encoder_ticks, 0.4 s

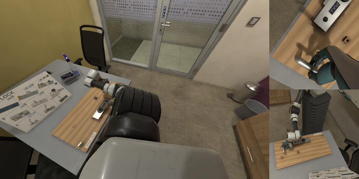R joints 18 40 59 19 -82 -93, 335 -673 113, -21 -79 -58, 14 56 -82, 14, tips 15 31 124, 24 60 125, 6 60 125, -10 42 56, -22 41 51. Torso joints 448. Base. Head -83 51. Camera 2 -95 795, 7 -62 -78, -99 -12 0
2252,2503,2715,2268,1117,994,14,15,31,124,24,60,125,6,60,125,-10,42,56,-22,41,51,448,0,0,2048,1102,2626

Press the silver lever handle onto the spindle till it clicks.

2272,2501,2672,2268,1138,974,0,16,42,122,23,55,124,6,55,124,-10,42,56,-21,41,52,448,-11,75,2050,1102,2626
